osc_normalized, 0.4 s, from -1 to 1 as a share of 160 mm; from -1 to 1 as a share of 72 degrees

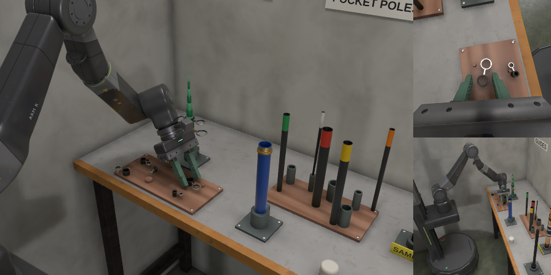R 597 -120 30, -9 -49 -87, -98 19 0, 38. Camera -174 -658 691, 74 46 -49, 53 -85 0

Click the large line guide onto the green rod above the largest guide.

[0.000, 0.001, -0.009, 0.000, 0.000, 0.000, 1.00]
